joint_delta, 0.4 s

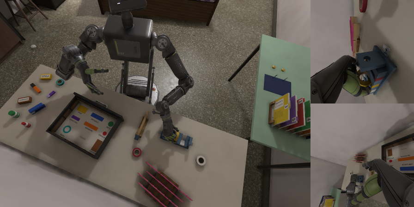R joints 54 36 -16 134 -111 82 -57, 413 -59 353, 8 99 -15, 91 -13 -38, 96, tips 15 -12 123, 21 106 124, 4 106 125, -13 107 122, -28 104 102. L joints 36 41 -37 102 0 -80 0, 575 372 51, 21 75 -63, -96 26 0, 43, tips 15 -7 124, 15 -86 126, 6 -44 74, -10 -41 64, -21 -39 58. Torso joints 306. Base. Camera 810 214 1024, -42 1 -91, -10 99 5

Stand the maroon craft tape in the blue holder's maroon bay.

L522504510517521471479506t500504500i500496500m500500499r500501501l500500502 B500500500
